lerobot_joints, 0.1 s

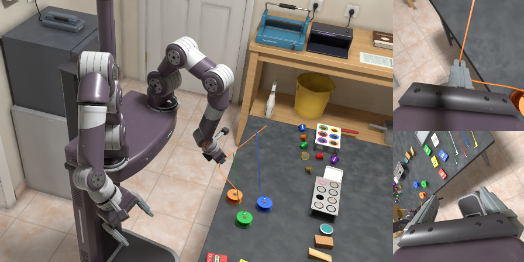R joints 64 11 10 125 44 47 102, 289 -399 1106, 43 27 -86, -24 -88 -40, 94. L joints -9 27 68 100 -122 41 11, 303 275 850, 23 53 -81, 84 -53 -11, 2. Torso joints 787. Base. Camera 722 -1111 2082, -29 74 -60, 90 42 8
{"right_j1.pos": 64.0, "right_j2.pos": 10.8, "right_j3.pos": 9.5, "right_j4.pos": 125.3, "right_j5.pos": 43.9, "right_j6.pos": 47.1, "right_j7.pos": 101.5, "right_grip.pos": 100, "left_j1.pos": -9.3, "left_j2.pos": 27.4, "left_j3.pos": 67.7, "left_j4.pos": 99.5, "left_j5.pos": -121.6, "left_j6.pos": 41.2, "left_j7.pos": 11.1, "left_grip.pos": 2, "t1.pos": 786.8, "forward.pos": 0.0, "left.pos": 0.0, "turn_left.pos": 0.0}

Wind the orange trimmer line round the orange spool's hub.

{"right_j1.pos": 64.0, "right_j2.pos": 10.7, "right_j3.pos": 9.5, "right_j4.pos": 125.4, "right_j5.pos": 43.9, "right_j6.pos": 47.2, "right_j7.pos": 101.5, "right_grip.pos": 100, "left_j1.pos": -10.4, "left_j2.pos": 27.4, "left_j3.pos": 67.8, "left_j4.pos": 99.8, "left_j5.pos": -120.8, "left_j6.pos": 40.9, "left_j7.pos": 11.6, "left_grip.pos": 5, "t1.pos": 786.8, "forward.pos": 0.1, "left.pos": -0.1, "turn_left.pos": 0.0}
